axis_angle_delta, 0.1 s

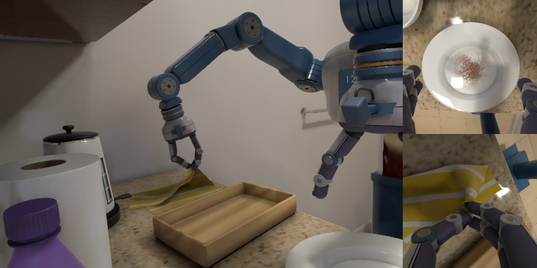R 592 -285 105, -29 4 -96, -84 47 27, 0, tips 0 -8 146, 12 4 147, -12 4 147. L 659 225 162, 0 0 -100, 0 -100 0, 126, tips 0 75 145, 12 -74 147, -12 -74 147. Camera 1006 357 302, -57 -81 -14, -81 58 -6

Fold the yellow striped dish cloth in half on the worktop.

right position: -0.2 0.1 -0.1; rotation: 0.51 0.86 0.02 1.7; thumb: 0.0 1.3 -0.6; index: 0.0 -1.0 -0.5; middle: 0.0 -1.0 -0.5
left position: 0.0 0.0 0.0; rotation: 0.22 -0.97 -0.04 0.1
